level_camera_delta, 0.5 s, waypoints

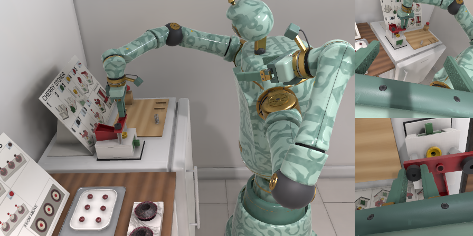R -259 676 1163, -1 100 0, 2 0 -100, 23. L 175 376 830, -69 33 65, 68 -1 73, 110. Base. Camera 831, -4 53 85, 100 7 0

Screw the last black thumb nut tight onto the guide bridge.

R501500500500558500477 L500500500500500500500 B500500500
